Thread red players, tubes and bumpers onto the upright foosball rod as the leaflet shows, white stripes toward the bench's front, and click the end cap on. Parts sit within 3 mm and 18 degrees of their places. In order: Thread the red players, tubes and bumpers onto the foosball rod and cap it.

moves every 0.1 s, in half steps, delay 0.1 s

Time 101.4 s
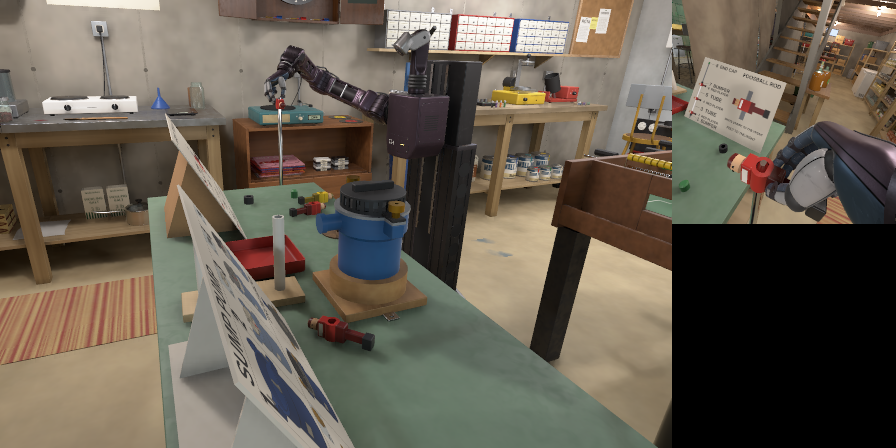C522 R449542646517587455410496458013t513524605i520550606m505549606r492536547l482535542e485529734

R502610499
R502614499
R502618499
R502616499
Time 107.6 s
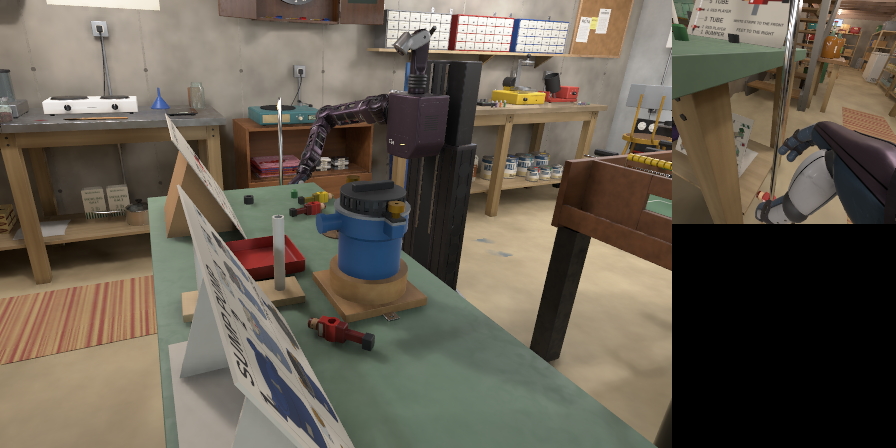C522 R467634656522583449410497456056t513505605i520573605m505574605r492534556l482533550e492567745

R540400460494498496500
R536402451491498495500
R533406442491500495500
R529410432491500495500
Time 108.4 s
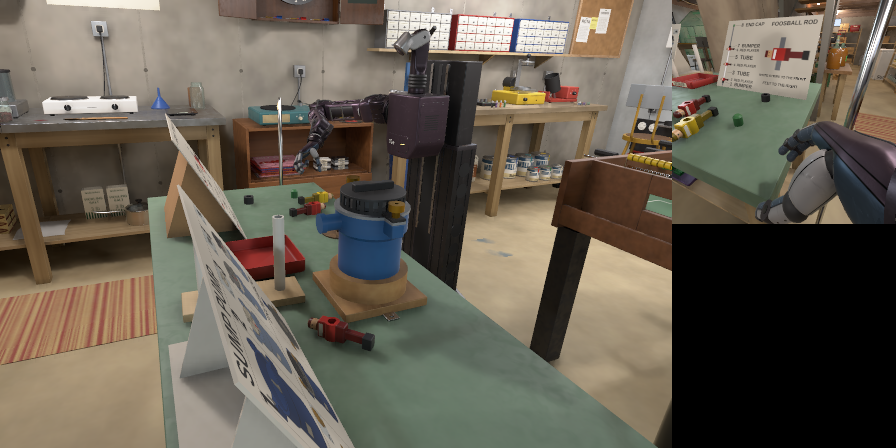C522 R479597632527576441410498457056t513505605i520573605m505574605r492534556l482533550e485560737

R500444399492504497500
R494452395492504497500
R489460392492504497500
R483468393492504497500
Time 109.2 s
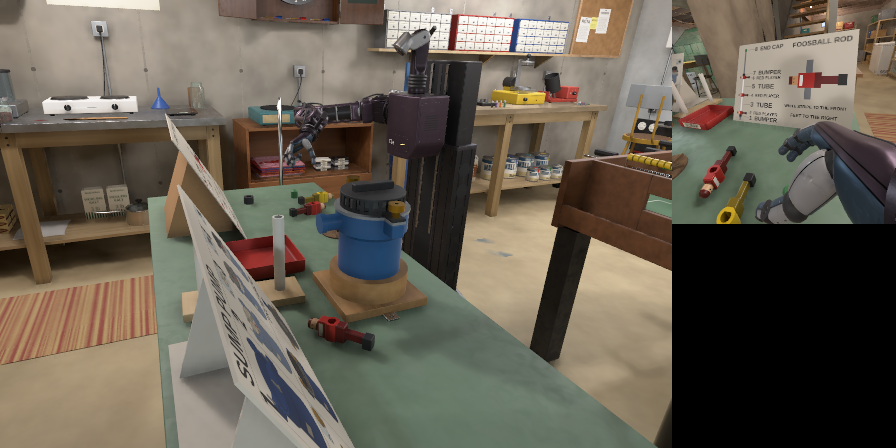C522 R474581590528569433408500462056t513505605i520573605m505574605r492534556l482533550e471560697

R461498393495506498500
R460502393495506498500
R458506396494506500500e521498408
R461510403494506500500
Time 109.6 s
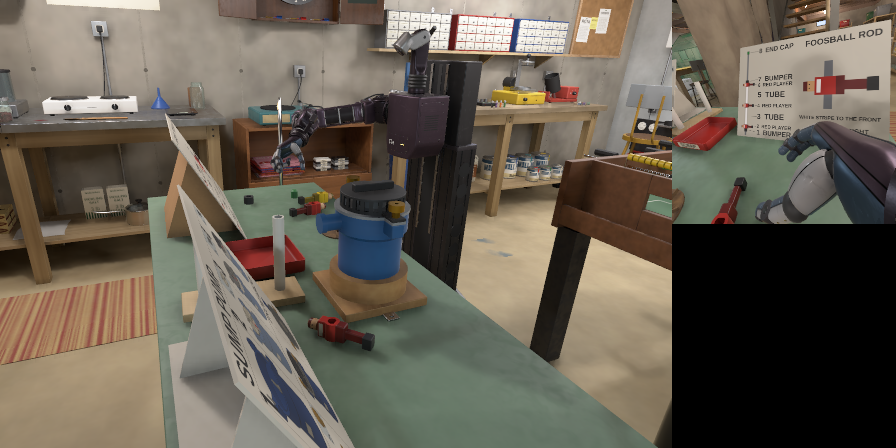C522 R466581567527566430407501464056t513505605i520573605m505574605r492534556l482533550e472561676

R465514417
R474514435496504501500
R484514455
R493510473498502501500
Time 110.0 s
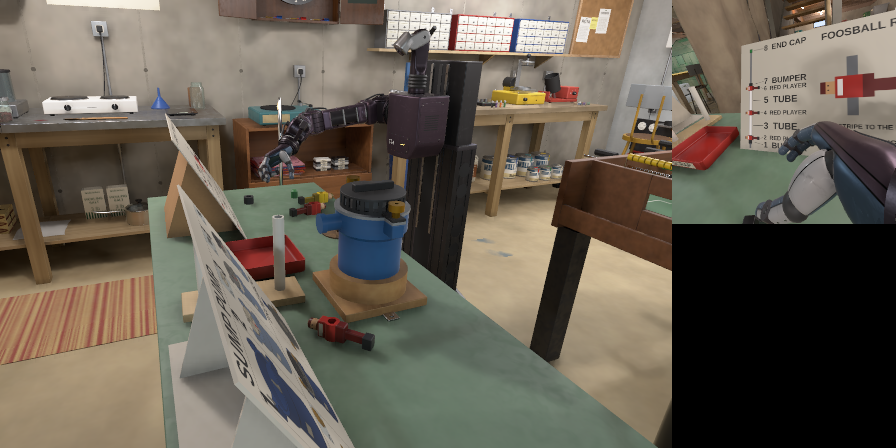C522 R460583551526564428406500466056t513505605i520573605m505574605r492534556l482533550e478561660

hold
hold
hold
hold
hold
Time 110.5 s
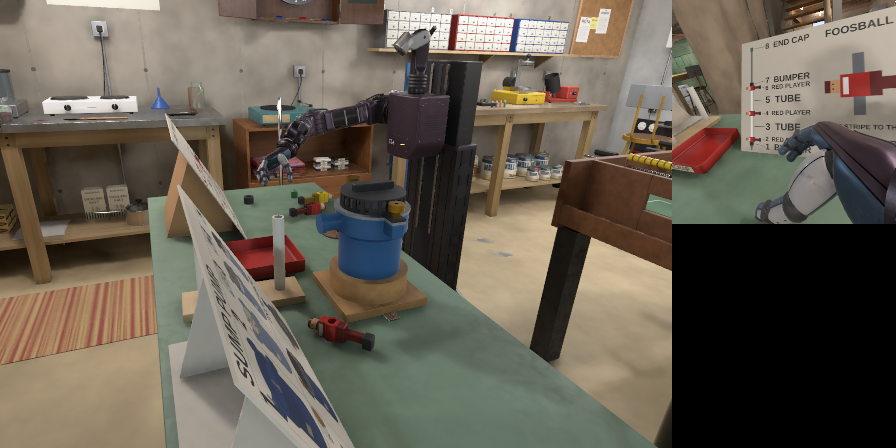C522 R460584549526563427406500467056t513505605i520573605m505574605r492534556l482533550e480561656

R500500500
hold
R500500500
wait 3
B501502500
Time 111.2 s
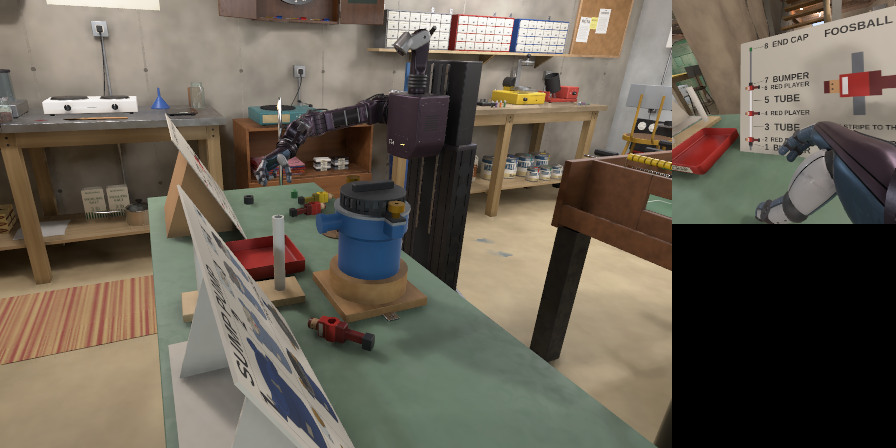C522 R459584549526563427406500467056t513505605i520573605m505574605r492534556l482533550e480561656

B504508500
B509517500
B514526499
B518535499
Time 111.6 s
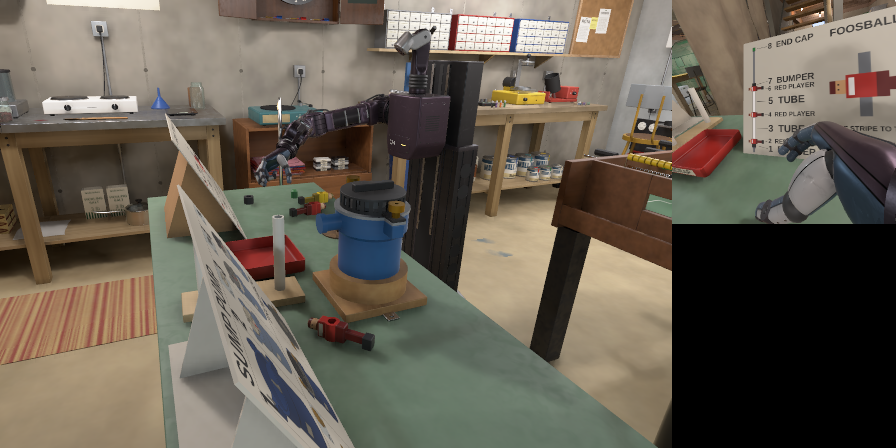C522 R460584544526563427406500467056t513505605i520573605m505574605r492534556l482533550e481561652

B521542499
B525549499
B528554499
B530558499
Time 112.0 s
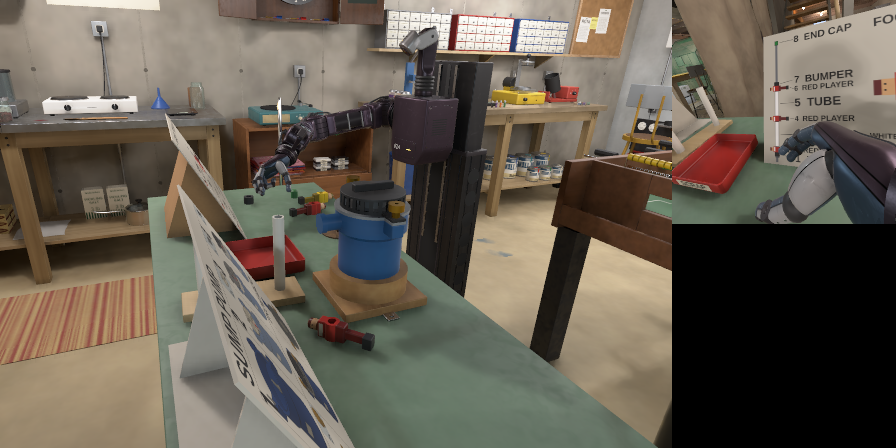C522 R461584524525563427405500467056t513505605i520573605m505574605r492534556l482533550e482561633

B531561499
B532562499
B532563499
B532562499
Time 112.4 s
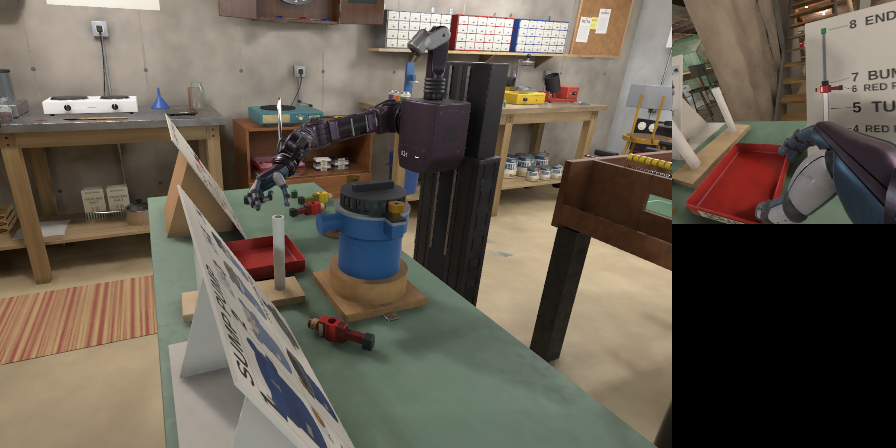C522 R463584495525563427405500468056t513505605i520573605m505574605r492534556l482533550e484561605

B530558499
B527553499
B525549499
B522542499
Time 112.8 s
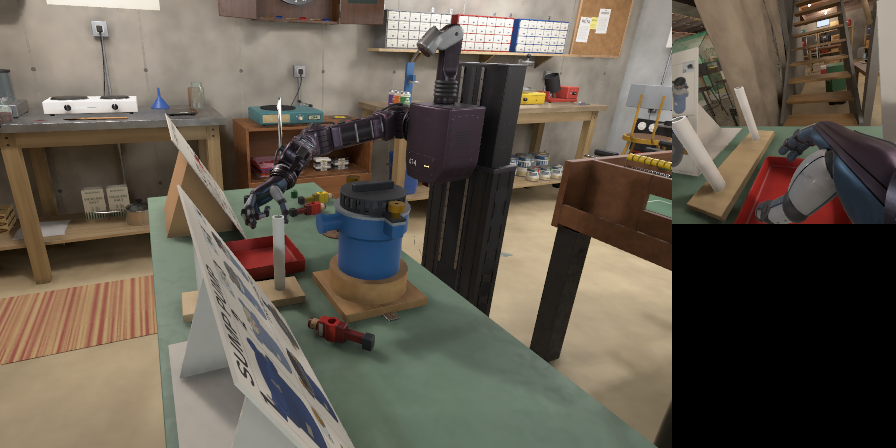C522 R465584468525564427405500468056t513505605i520573605m505574605r492534556l482533550e487561578

B518535500
R501498504 B513526500
B509517500
B504508500
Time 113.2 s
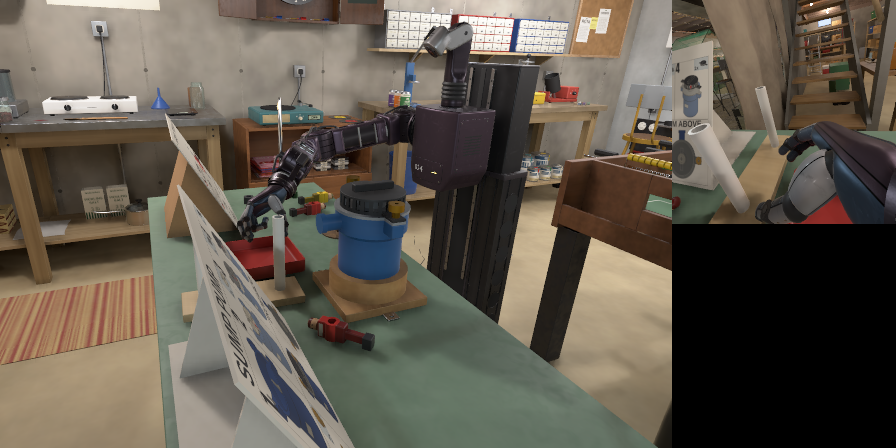C522 R466584453525564427405500468056t513505605i520573605m505574605r492534556l482533550e488561561

hold
hold
hold
hold
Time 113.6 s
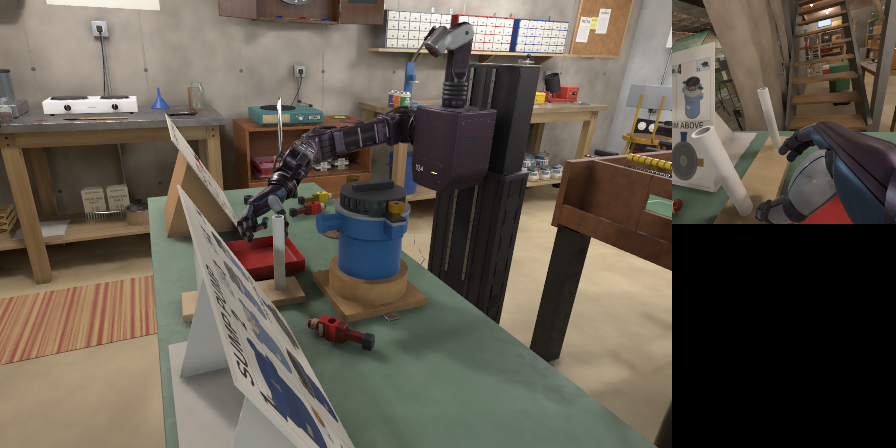C522 R466584453525563427405500468056t513505605i520573605m505574605r492534556l482533550e488561559

hold
hold
hold
R509504486t500505500i500495500m500495500
R518512469
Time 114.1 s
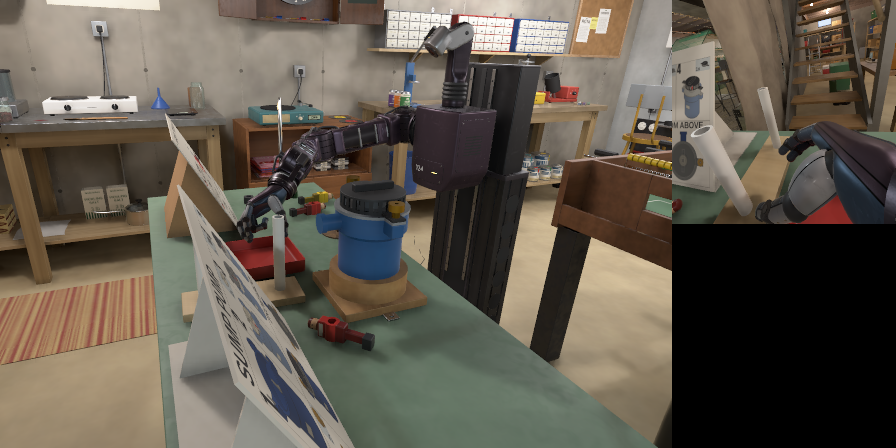C522 R466584452525563427405500468056t513505605i520573605m505574605r492534556l482533550e488561559

R524518458i500495500m500495500
R526518453t499504500i500495500m500495500
R525518454t499504500i500495500m500495500
R523520454t500504500i500495500m500495500e536496451
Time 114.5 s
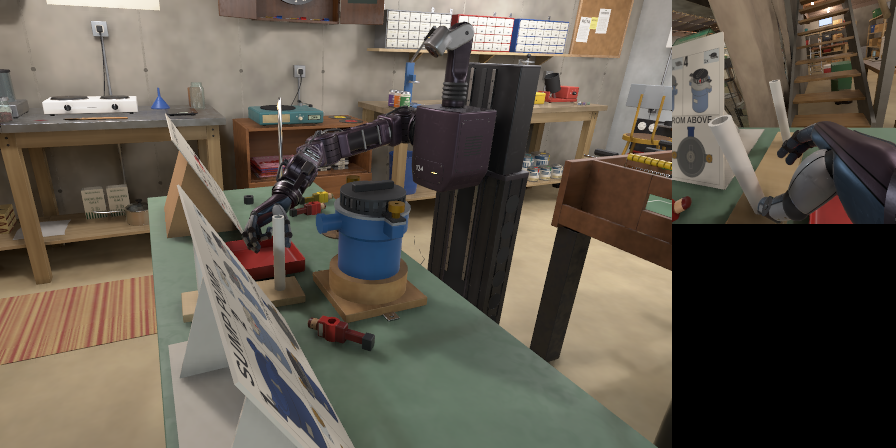C522 R470587445525563427405500468045t513510605i520567605m505568605r492534556l482533550e493563552

R517518463t500504500i500495500m500495500e532492461
R513512473t500504500i500495500m500496500e525490471
R507506486t500504500i500495500m500496500
Rt500505500i500495500m500496500
